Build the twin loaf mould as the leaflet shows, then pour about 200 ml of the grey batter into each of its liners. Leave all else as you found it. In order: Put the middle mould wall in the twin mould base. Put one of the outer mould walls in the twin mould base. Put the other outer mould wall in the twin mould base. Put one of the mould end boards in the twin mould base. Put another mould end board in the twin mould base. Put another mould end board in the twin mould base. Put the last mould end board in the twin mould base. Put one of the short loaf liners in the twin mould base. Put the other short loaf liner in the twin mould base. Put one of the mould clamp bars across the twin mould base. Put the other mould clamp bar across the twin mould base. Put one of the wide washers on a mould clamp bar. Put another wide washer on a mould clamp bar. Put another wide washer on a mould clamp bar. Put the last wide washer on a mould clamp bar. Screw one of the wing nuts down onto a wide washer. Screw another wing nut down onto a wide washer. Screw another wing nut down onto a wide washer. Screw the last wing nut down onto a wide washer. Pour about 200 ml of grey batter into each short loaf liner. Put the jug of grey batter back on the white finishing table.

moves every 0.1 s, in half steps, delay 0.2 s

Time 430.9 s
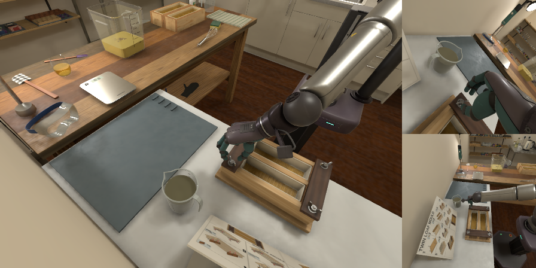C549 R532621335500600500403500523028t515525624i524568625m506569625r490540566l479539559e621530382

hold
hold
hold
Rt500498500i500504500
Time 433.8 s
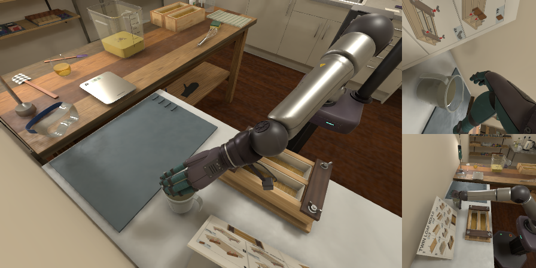C549 R496620315448574543434498425096t515484621i521609622m504610624r487611620l472608600e601547371

hold
hold
hold
hold
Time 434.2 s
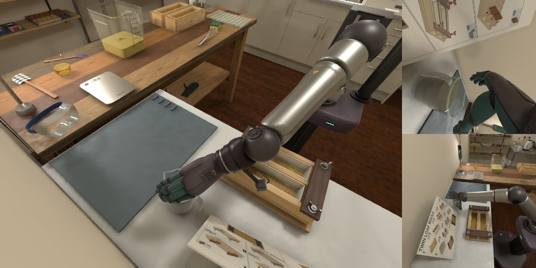C549 R494623314444571543440500420096t515484621i521609622m504610624r487611620l472608600e599550369

R497514501
R496532500500498500500
R496552500
R497562503
R499564502
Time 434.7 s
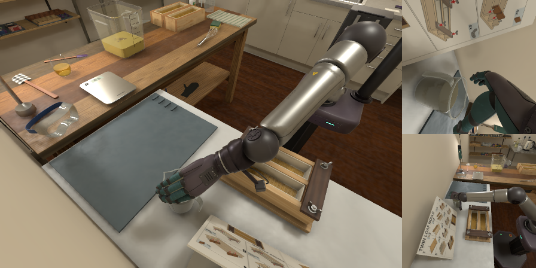C549 R493626314443571542440500420096t515484621i521609622m504610624r487611620l472608600e599551368

R501560503
R501542503
hold
hold
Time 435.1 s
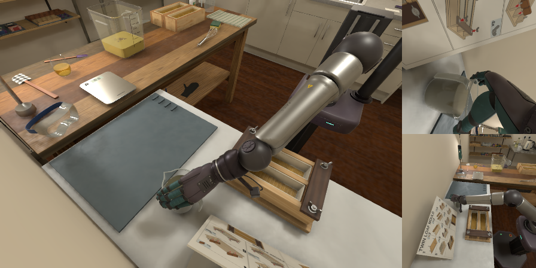C549 R493634314443571542440500420096t515484621i521609622m504610624r487611620l472608600e599555365

R501504503
hold
hold
Rt500502500i500496502m500494501r500495502l500496503
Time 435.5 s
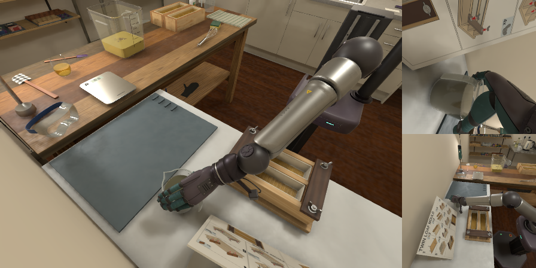C549 R493637314443571542440500420096t515484621i521609622m504610624r487611620l472608600e599557364

hold
Rt500501500i500496502r500495502l500495503
Rt500498500i500497502m500493501r500495501l500496502
Rr500495500l500498501
